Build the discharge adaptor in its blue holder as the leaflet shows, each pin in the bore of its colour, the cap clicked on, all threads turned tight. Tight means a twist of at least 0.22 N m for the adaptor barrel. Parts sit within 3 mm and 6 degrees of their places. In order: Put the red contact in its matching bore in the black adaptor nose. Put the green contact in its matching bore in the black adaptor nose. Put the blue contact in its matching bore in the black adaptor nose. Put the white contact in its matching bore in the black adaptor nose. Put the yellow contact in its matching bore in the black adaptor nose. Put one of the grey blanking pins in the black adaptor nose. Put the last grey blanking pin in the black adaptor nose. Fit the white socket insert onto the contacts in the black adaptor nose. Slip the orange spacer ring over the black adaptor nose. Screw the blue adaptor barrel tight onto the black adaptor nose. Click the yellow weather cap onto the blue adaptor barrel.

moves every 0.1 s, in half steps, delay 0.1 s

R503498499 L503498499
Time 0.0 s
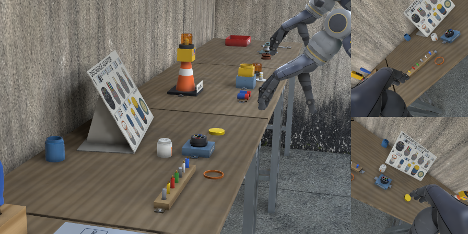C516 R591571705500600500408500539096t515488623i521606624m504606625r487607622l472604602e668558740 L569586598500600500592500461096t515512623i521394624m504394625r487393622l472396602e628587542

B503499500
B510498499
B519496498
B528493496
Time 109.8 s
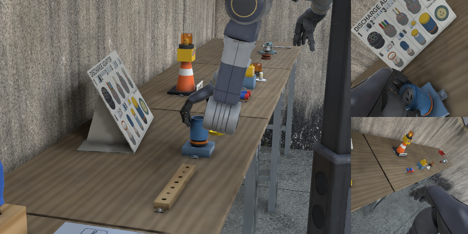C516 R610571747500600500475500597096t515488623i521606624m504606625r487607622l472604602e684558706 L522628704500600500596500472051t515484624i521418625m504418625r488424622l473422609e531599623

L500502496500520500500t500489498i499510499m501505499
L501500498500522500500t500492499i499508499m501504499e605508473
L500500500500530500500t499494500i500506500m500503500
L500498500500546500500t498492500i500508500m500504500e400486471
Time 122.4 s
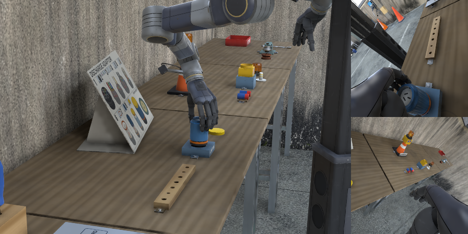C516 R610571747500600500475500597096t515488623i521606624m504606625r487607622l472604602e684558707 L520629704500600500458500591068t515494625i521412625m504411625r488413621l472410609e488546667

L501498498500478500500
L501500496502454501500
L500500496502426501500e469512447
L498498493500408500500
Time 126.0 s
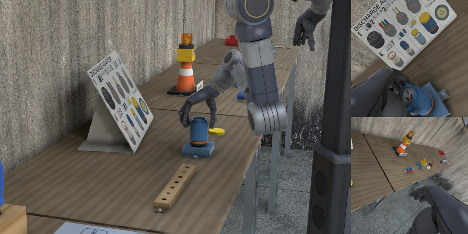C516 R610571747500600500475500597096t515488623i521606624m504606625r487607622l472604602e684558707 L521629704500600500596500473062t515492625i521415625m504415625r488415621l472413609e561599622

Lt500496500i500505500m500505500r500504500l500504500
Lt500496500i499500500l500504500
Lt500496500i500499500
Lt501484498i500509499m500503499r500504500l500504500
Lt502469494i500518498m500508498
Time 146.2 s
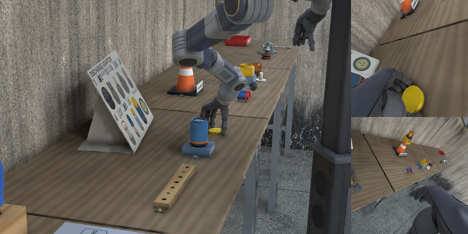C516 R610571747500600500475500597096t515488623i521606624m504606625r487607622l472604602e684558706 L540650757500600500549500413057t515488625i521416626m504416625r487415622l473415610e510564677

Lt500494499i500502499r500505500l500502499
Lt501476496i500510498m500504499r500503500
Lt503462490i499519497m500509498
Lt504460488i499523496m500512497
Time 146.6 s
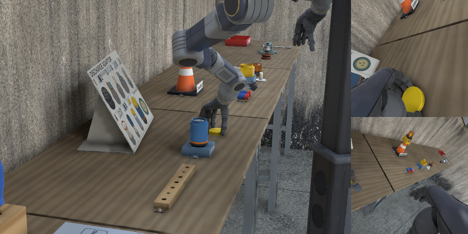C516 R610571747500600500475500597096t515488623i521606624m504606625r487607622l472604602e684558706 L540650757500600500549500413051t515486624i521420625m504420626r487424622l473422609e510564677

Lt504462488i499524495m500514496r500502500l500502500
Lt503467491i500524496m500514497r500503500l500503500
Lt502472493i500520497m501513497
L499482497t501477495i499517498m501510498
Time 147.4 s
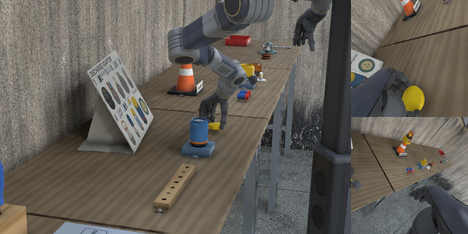C516 R610571747500600500475500597096t515488623i521606624m504606625r487607622l472604602e684558706 L539642755500600500550500413050t515485624i521419626m504420626r487427622l473425609e505561675

L461422446500490500500t501485498i499511499m500507499e441468464
L458426443498490499500t501481497i499512499e445470459
L457428440498488499500t501479496i499512498e449468456
L459430436498488499500e452470453
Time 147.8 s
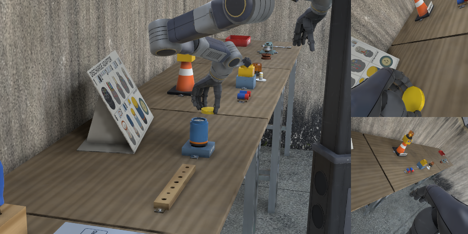C516 R610571747500600500475500597096t515488623i521606624m504606625r487607622l472604602e684558706 L530625745500600501556501417050t515486625i521420626m504421626r487427622l473425609e492554667

L461434431498488499500t501480496e454472447
L464448421500488500500t501481497m501507498e460478443
L473466412500488500500e466486439
L483492407498490499500e475500438
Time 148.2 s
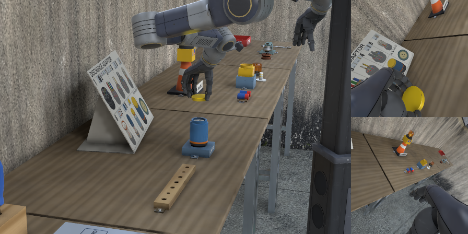C516 R610571747500600500475500597096t515488623i521606624m504606625r487607622l472604602e684558706 L522611730500600501563501422050t515485624i521420625m504421626r487427622l473425609e481548654

L494514412498492499500e486512447
L505528427498492499500t501479496i500513498e494518461
L509534444e500520474
L510532459499496502500e502520484
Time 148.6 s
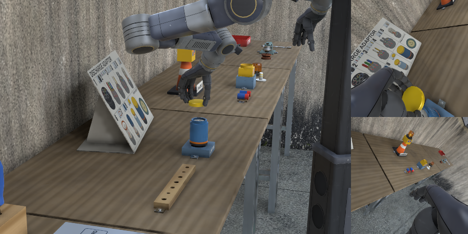C516 R610571746500600500475500597096t515488623i521606624m504606625r487607622l472604602e684558706 L520613711500600501568500427050t515485624i521420625m504421625r487427622l473425609e477550642

L508524469e502514490
L505512481
L501504492498500499500
hold
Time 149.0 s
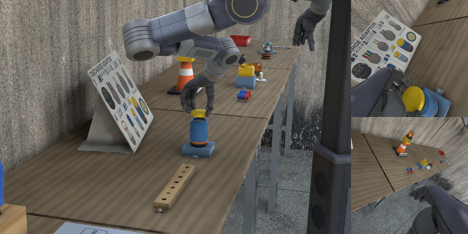C516 R610571747500600500475500597096t515488623i521606624m504606625r487607622l472604602e684558707 L521618704500600500570501428050t515485624i521420625m504421625r487427622l473425609e478553639

hold
L501506498
L501516498
L501518498
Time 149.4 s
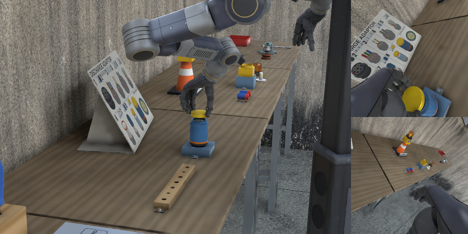C516 R610571747500600500475500597096t515488623i521606624m504606625r487607622l472604602e684558707 L521619704500600500570500428050t515485624i521420625m504421625r487427622l473425609e478553639

L499516497
L499514497
L501510498
hold
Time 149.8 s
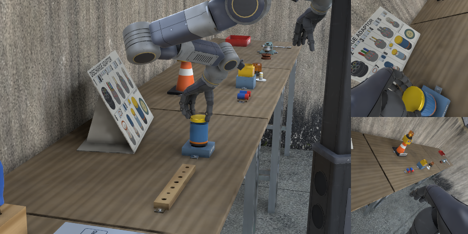C516 R610571747500600500475500597096t515488623i521606624m504606625r487607622l472604602e684558707 L521623704500600500570500428050t515485624i521420625m504421625r487427622l473425609e478555638

L501502496
hold
L501500498
Lt501474494i499516498m500509498
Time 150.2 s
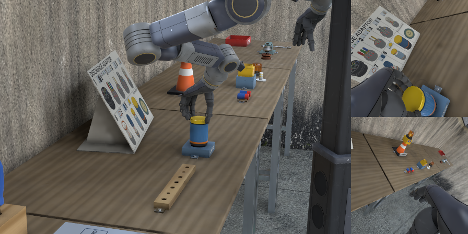C516 R610571747500600500475500597096t515488623i521606624m504606625r487607622l472604602e684558707 L521624704500600500570500428050t515485624i521420625m504421625r487427622l473425609e478555638

Lt503459487i499524495m500514497
Lt505451481i499529493m500516495
L501510498t505451481i499530493m501517496r500501500l500501500
L501520498i499531492m501518495
L501528498
L501536498t506451480i499530493m501517496e506510507
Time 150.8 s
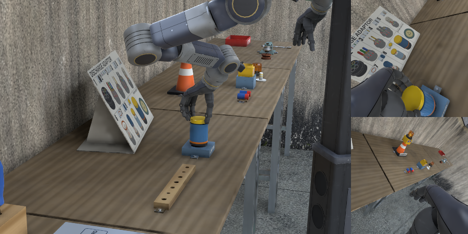C516 R610571746500600500475500597096t515488623i521606624m504606625r487607622l472604602e684558707 L521624704500600500570501428048t515484624i521420625m504421625r487428622l473426609e479556638

L499534497
hold
hold
hold
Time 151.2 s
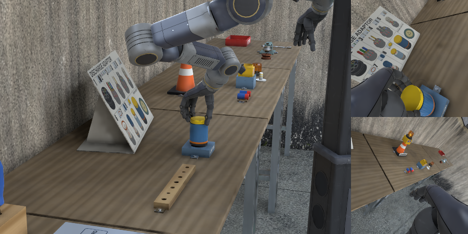C516 R611571746500600500475500597096t515488623i521606624m504606625r487607622l472604602e684558706 L521625704499600501570502428048t514484624i521420625m504421624r487428622l473426609e479556639

L499520497
L499514497
L499508497
L501502498
L501502498
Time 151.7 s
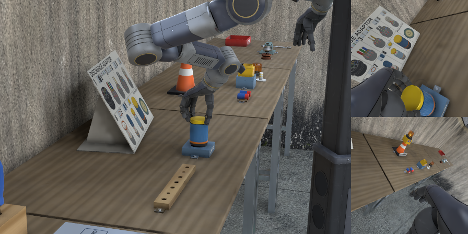C516 R610571747500600500475500597096t515488623i521606624m504606625r487607622l472604602e684558707 L521625704499600500570501428048t514483624i522420625m504421625r487428622l473426609e479556639

hold
L501502498500500500500
hold
Lt504462488i499524495m500513497
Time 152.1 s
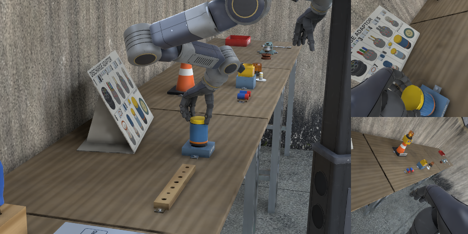C516 R610571747500600500475500597096t515488623i521606624m504606625r487607622l472604602e684558707 L521625704499600500570500428048t515483624i522420625m504420625r487428622l473426609e479556639

L501500498t501487498i500508499m500505499
L501498498t500501500i500499500m500499500r500499500l500499500
L501494498t500502500i500498500m500498500r500497500l500497500
L501492498t500501500i500498500m500498500
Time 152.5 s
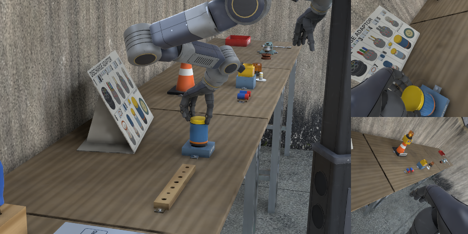C516 R610571747500600500475500597096t515488623i521606624m504606625r487607622l472604602e684558707 L521625704499600500570500428052t515486624i522418625m504419625r487428622l473426609e479556639

hold
Lt501496500i499501500m500501500r500498500l500497500
Lt501495500i499502500r500498500
hold
Lt500497500
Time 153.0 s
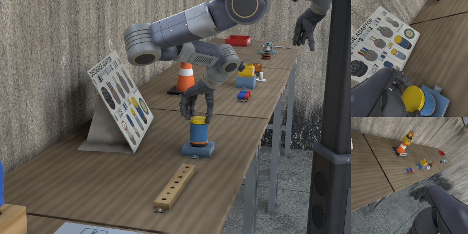C516 R610571747500600500475500597096t515488623i521606624m504606625r487607622l472604602e684558707 L521624704500600500570500428053t515485624i521417625m504418625r487424622l473421609e478556639

Lt500499500i500501500m500501500r500501500l500501500
Lt500501500i500499500m500499500r500501500l500501500
Lt500503500i500497500m500497500r500498500l500498500
Lt500504500i500496500m500496500r500496500l500496500
Lt500505500i500495500m500495500r500495500l500495500
Lt500513500i500489500m500489500r500483500l500487499
Lt500515500i500488500m500487500r500482500l500485497
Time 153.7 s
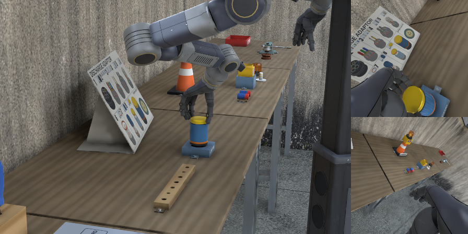C516 R610571747500600500475500597096t515488623i521606624m504606625r487607622l472604602e684558707 L521624704500600500570500428061t515490625i521413625m504414625r487420622l473418609e478555639

Li500492500r500485500l500490497
Ll500494497
L501496498
L501484498
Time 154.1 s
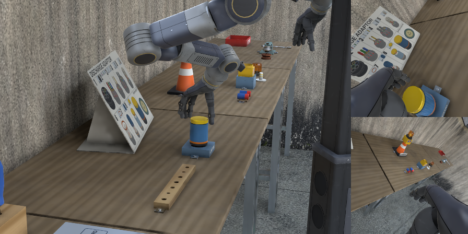C516 R610571747500600500475500597096t515488623i521606624m504606625r487607622l472604602e684558707 L521624704500600500570500428087t515504625i521402626m504402625r487402622l473405607e478555639

L502470494
L513452484e494482504
L527440470e496482511
L542442454e501496513
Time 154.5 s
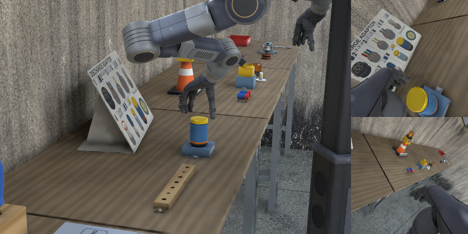C516 R610571747500600500475500597096t515488623i521606624m504606625r487607622l472604602e684558707 L522617703500600500570500428088t515505625i521402626m504401625r487401622l473405607e478553639

L550450444e507508520
L552456443e514514529
L548462448
L537472461
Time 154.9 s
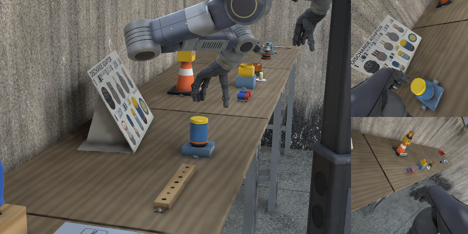C516 R610571747500600500475500597096t515488623i521606624m504606625r487607622l472604602e684558707 L532606692500600500570500428088t515505625i521402626m504401625r487401622l473405607e479554643

L526482474
L512490485
hold
hold
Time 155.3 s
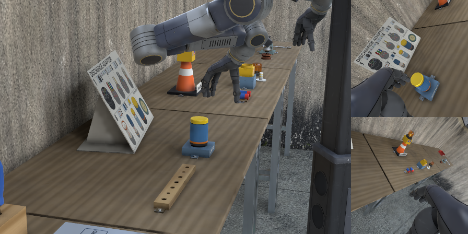C516 R610571747500600500475500597096t515488623i521606624m504606625r487607622l472604602e684558707 L538601686500600500570500428088t515505625i521402626m504401625r487401622l473405607e482557647

hold
L501500498
hold
hold
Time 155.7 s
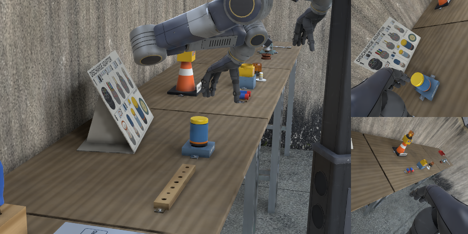C516 R610571747500600500475500597096t515488623i521606624m504606625r487607622l472604602e684558707 L538601686500600500570500428088t515505625i521402626m504401625r487401622l473405607e482557647

hold
hold
hold
hold
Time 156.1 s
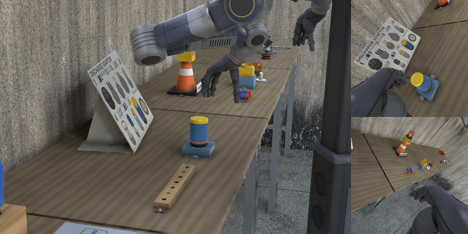C516 R610571747500600500475500597096t515488623i521606624m504606625r487607622l472604602e684558707 L538601686500600500570500428088t515505625i521402626m504401625r487401622l473405607e482557648

done
